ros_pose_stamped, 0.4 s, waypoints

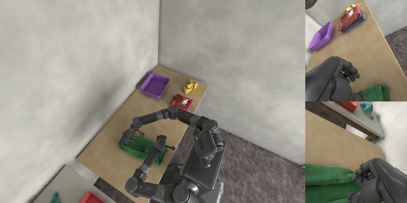R 547 5 92, 0 0 -100, 42 91 0, 30, tips 15 24 124, 21 69 125, 4 69 125, -13 70 122, -27 72 109. L 286 -116 93, -1 0 -100, -26 97 0, 30, tips 15 -24 124, 21 -70 125, 4 -69 125, -13 -70 122, -27 -72 109. Base. Camera 109 382 1383, 30 -52 -80, -87 -49 0
right_pose: {position: {x: 0.5467, y: 0.0051, z: 0.0925}, orientation: {x: -0.217, y: -0.976, z: 0.001, w: 0.000}}
right_gripper: {position: 0.0303}
right_thumb: {thumb_x: 0.0149, thumb_y: 0.0240, thumb_z: 0.1244}
right_index: {index_x: 0.0209, index_y: 0.0693, index_z: 0.1253}
right_middle: {middle_x: 0.0039, middle_y: 0.0693, middle_z: 0.1251}
right_ring: {ring_x: -0.0128, ring_y: 0.0701, ring_z: 0.1216}
right_little: {little_x: -0.0274, little_y: 0.0716, little_z: 0.1095}
left_pose: {position: {x: 0.2863, y: -0.1163, z: 0.0926}, orientation: {x: 0.130, y: -0.991, z: 0.000, w: 0.004}}
left_gripper: {position: 0.0303}
left_thumb: {thumb_x: 0.0153, thumb_y: -0.0242, thumb_z: 0.1243}
left_index: {index_x: 0.0211, index_y: -0.0695, index_z: 0.1254}
left_middle: {middle_x: 0.0042, middle_y: -0.0694, middle_z: 0.1251}
left_ring: {ring_x: -0.0127, ring_y: -0.0699, ring_z: 0.1217}
left_little: {little_x: -0.0275, little_y: -0.0719, little_z: 0.1089}
base: {forward: 0.0000, left: 0.0000, turn_left: 0.000}

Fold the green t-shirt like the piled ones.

right_pose: {position: {x: 0.4250, y: -0.0641, z: 0.1128}, orientation: {x: -0.305, y: -0.952, z: 0.002, w: -0.001}}
right_gripper: {position: 0.0342}
right_thumb: {thumb_x: 0.0149, thumb_y: 0.0220, thumb_z: 0.1244}
right_index: {index_x: 0.0209, index_y: 0.0713, index_z: 0.1253}
right_middle: {middle_x: 0.0039, middle_y: 0.0713, middle_z: 0.1251}
right_ring: {ring_x: -0.0128, ring_y: 0.0721, ring_z: 0.1216}
right_little: {little_x: -0.0274, little_y: 0.0736, little_z: 0.1095}
left_pose: {position: {x: 0.2686, y: -0.0200, z: 0.0972}, orientation: {x: 0.356, y: -0.934, z: 0.003, w: 0.000}}
left_gripper: {position: 0.0342}
left_thumb: {thumb_x: 0.0153, thumb_y: -0.0222, thumb_z: 0.1243}
left_index: {index_x: 0.0211, index_y: -0.0715, index_z: 0.1254}
left_middle: {middle_x: 0.0042, middle_y: -0.0714, middle_z: 0.1251}
left_ring: {ring_x: -0.0127, ring_y: -0.0719, ring_z: 0.1217}
left_little: {little_x: -0.0275, little_y: -0.0739, little_z: 0.1089}
